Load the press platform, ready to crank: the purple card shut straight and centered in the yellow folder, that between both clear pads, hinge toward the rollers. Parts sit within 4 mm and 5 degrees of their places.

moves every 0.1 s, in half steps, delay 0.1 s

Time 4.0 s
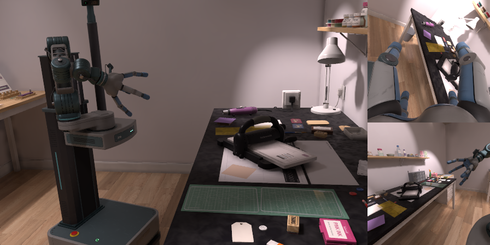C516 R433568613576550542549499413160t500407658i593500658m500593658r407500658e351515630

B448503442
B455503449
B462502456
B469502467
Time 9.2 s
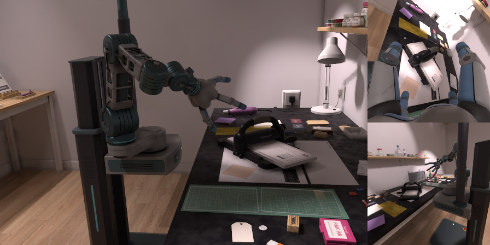C516 R527568546558550565575499434160t500407658i593500658m500593658r407500658e444515535

hold
R500500500
hold
hold
R521484522473500502500t500507500i493500500m500493500r507500500 B500500500
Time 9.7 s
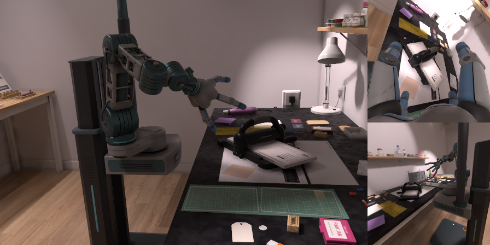C516 R527568546558550565575499434160t500407658i593500658m500593658r407500658e444515535

R541472547447498502500t500512500i488500500m500488500r512500500
R554474569436498501500t500511500i489500500m500489500r511500500
R558486571436498498500t500511499i490500499m500489499r511500499
R555494574442496496500t500511500i489500500m500489500r511500500
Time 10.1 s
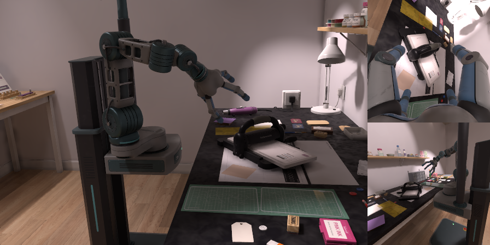C516 R536565555556570544576477439144t500419658i582500658m500582658r418500658e437513547

R551498575448494493500t500504500i498500500m500498500r502500500
R550502573452492492500t500511501i482500501m500482501r518500501e531502443
R549508579454490491500t500503500i496500500m500496500r504500500e574494455
R548512590456488490500e604492482
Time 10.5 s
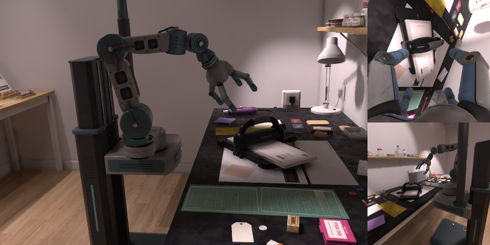C516 R547565570557579520578455457120t500430658i569500659m500569659r431500659e443513538

R549514597459486487500i503500499m500503499r497500499e622494506
R546518600466482487500e625496527
R541520604478478489500e608498531
R537520605490474490500e582500537
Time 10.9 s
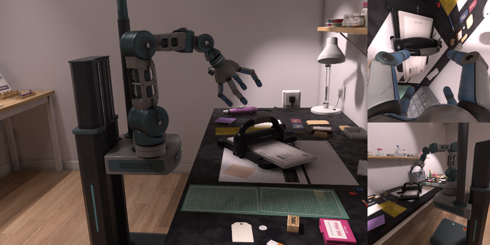C516 R557568590562578507578440480122t500430658i570500658m500570658r430500658e467513541

R531522604495470494500
R525524606498470494500
R522524606498470494500
R515526607498470494500
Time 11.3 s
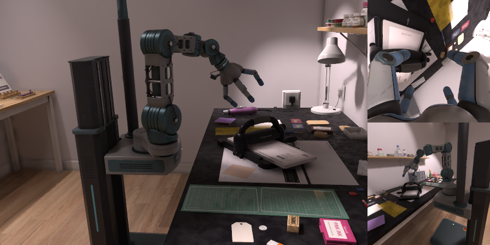C516 R564573612563576517577436499122t500430658i570500658m500570658r430500658e479513551

R509526606498470494500
R505528607498470494500
R499528607498468494500
R495528608498470494500
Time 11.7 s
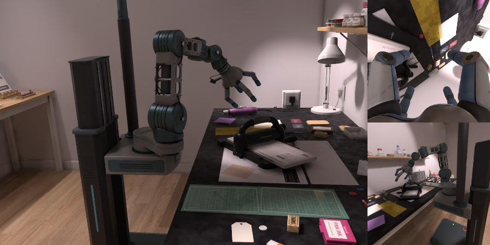C516 R566579635561574528573434517122t500430658i570500658m500570658r430500658e488514562

R489530607498470494500
R487532607498470494500
R484532604496470495500
R481532603493470501500
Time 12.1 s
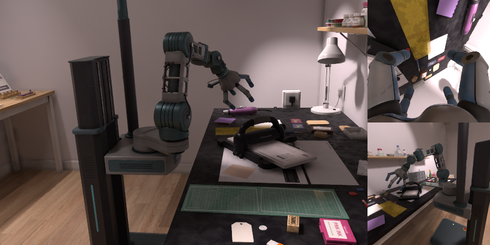C516 R564584655557573538566432531122t500430658i570500658m500570658r430500658e493516572

R478534603485470510500
R476534603477470516500e542532589
R476536603471470521500
R474540601468472524500
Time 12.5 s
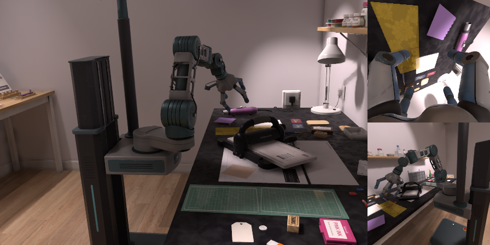C516 R559593680541582539561443556122t500430658i570500658m500570658r430500658e504523594

R473544600463472525500
R474548594460470527500
R476554584460472527500
R480560571462476526500
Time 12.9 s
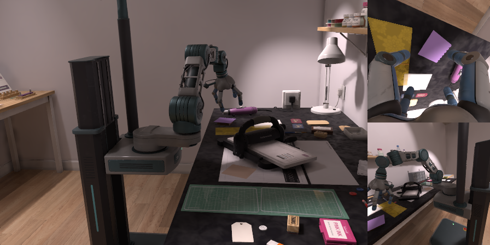C516 R553603699517597520554474580122t500430658i570500658m500570658r430500658e515535624

R485562551469480523500
R491554530478486518500
R499532511489494509500
R500510503497498503500
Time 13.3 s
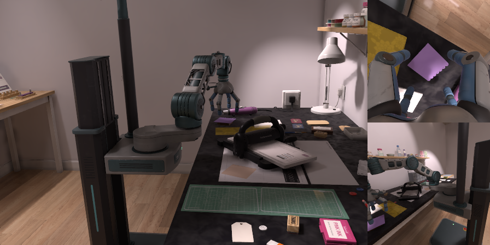C516 R549615708500600500545500589122t500430658i570500658m500570658r430500658e521546642

hold
hold
R500500500
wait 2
R502520499
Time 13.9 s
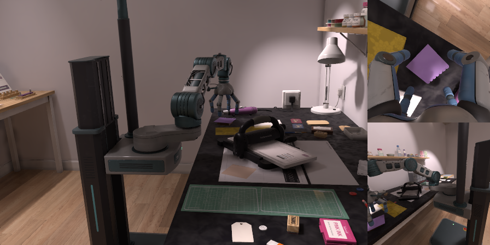C516 R549615709500600500545500589122t500430658i570500658m500570658r430500658e521546642

R504542499
R504548499
R503542500
R502536499e504518502
